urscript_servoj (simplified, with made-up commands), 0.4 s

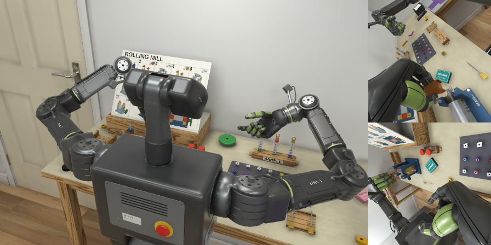R joints 79 51 -63 83 146 -93 82, 420 -140 265, -63 76 17, 21 37 -91, 28, tips 15 17 124, 15 77 126, 6 43 74, -10 40 66, -21 39 60. L joints 86 60 -59 105 121 -88 -42, 400 208 212, 3 -2 -100, 4 100 -2, 22, tips 14 -30 124, 21 -66 125, 3 -66 125, -12 -61 122, -28 -63 110. Torso joints 367. Base. Camera -545 -265 821, 81 29 -51, 35 -94 2
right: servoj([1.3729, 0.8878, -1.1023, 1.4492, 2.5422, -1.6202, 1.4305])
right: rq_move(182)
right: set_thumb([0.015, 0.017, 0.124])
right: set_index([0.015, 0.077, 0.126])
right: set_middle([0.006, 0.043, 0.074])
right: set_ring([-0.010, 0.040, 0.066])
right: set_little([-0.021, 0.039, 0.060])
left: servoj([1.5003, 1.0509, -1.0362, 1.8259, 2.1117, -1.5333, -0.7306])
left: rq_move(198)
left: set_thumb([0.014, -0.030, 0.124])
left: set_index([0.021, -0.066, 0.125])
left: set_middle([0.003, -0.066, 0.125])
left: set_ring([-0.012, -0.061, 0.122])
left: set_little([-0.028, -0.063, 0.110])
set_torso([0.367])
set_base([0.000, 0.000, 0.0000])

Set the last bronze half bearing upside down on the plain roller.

right: servoj([1.3717, 0.8886, -1.1023, 1.4503, 2.5421, -1.6194, 1.4290])
right: rq_move(181)
right: set_ring([-0.010, 0.040, 0.065])
left: servoj([1.4417, 1.0746, -1.0566, 1.8350, 2.0833, -1.5082, -0.7459])
left: rq_move(237)
left: set_thumb([0.015, -0.050, 0.118])
left: set_index([0.020, -0.054, 0.121])
left: set_middle([0.004, -0.058, 0.122])
set_base([0.000, 0.000, -0.0002])
